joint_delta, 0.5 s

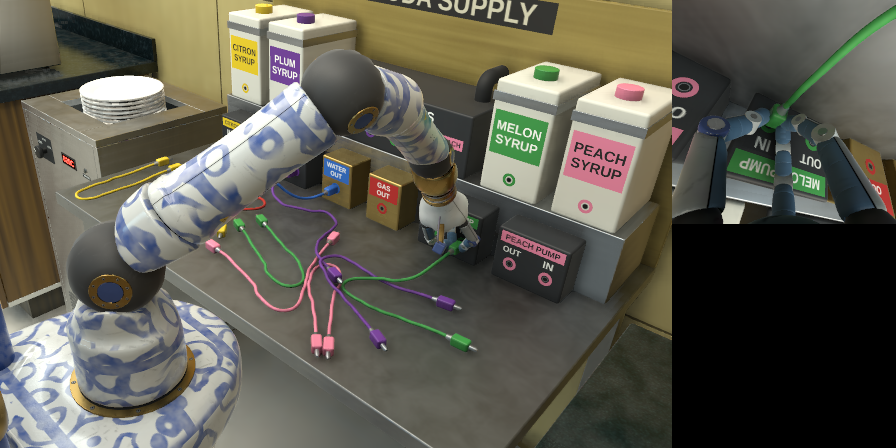R joints 39 48 39 92 -47 24 -67, 685 -99 54, 50 3 -86, -1 100 3, 8, tips 0 -26 146, 5 1 146, -5 2 147. Torso joints 475. Base. Camera -226 -591 648, 66 57 -49, 67 -74 4

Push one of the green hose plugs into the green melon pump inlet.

R483525502456503522491521t500526486i467482468m535481467 B500500500
